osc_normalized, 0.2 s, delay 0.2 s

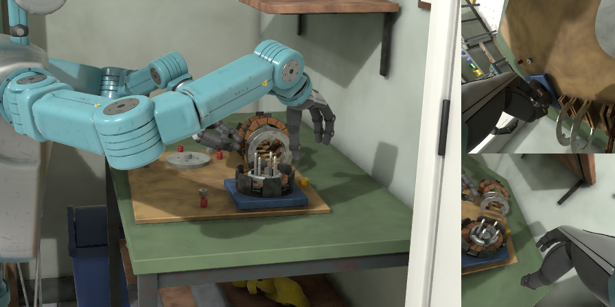R 585 -437 157, 15 7 -99, 88 44 17, 70, tips 15 4 124, 21 89 125, 4 89 125. L 557 -183 99, 82 -38 -42, 56 70 44, 0, tips 15 -36 124, 16 -59 125, 7 -44 74. Base. Camera -154 -1614 561, 42 86 -29, 90 -44 1

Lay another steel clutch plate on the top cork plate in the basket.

[0.000, 0.000, 0.000, 0.000, 0.000, 0.000, -0.47, 0.000, 0.000, 0.000, 0.000, 0.000, 0.000, 0.000, 0.000, 0.000, 0.022, 0.024, 0.015, -0.074, 0.160, 0.149, 0.99, 0.000, 0.000, 0.000, 0.000, 0.000, 0.000, 0.000, 0.000, 0.000, 0.000, 0.000, 0.000]
